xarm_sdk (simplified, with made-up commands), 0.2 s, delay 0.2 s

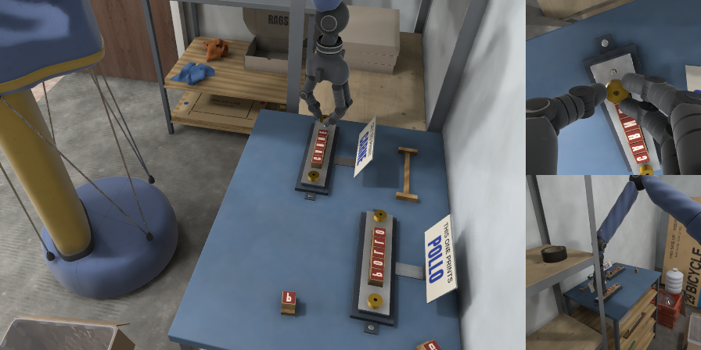R 611 -601 73, 1 -3 -100, 45 -89 3, 14, tips 0 -18 175, 15 18 177, -15 18 177. Base. Camera 35 -1345 761, 33 63 -70, 88 -47 -1
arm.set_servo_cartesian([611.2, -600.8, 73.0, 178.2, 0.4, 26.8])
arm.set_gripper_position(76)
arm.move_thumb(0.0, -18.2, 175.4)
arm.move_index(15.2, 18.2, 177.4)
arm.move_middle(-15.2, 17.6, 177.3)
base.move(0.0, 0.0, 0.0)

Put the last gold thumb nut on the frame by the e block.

arm.set_servo_cartesian([611.0, -600.1, 68.6, 177.9, 0.4, 26.8])
arm.set_gripper_position(0)
arm.move_thumb(0.0, 4.9, 164.4)
arm.move_index(15.2, -0.8, 169.4)
arm.move_middle(-15.2, -1.9, 169.3)
